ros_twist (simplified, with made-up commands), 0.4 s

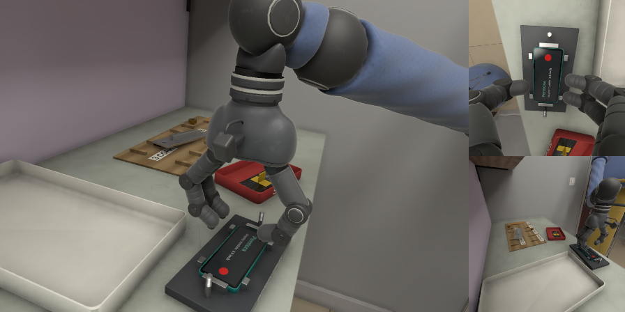R 841 -19 73, -2 1 -100, 81 -58 -2, 52, tips 0 -38 161, 15 36 162, -15 36 162. Base. Camera 919 308 318, -16 -91 -39, -99 13 11

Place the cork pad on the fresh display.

twist: {linear: {x: -0.005, y: -0.087, z: 0.020}, angular: {x: -0.01, y: -0.01, z: -0.29}}
gripper: {position: 0.052}
thumb: {thumb_x: 0.000, thumb_y: 0.000, thumb_z: 0.000}
index: {index_x: 0.000, index_y: 0.000, index_z: 0.000}
middle: {middle_x: 0.000, middle_y: 0.000, middle_z: 0.000}
cmd_vel: {linear: {x: 0.000, y: 0.000}, angular: {z: 0.000}}
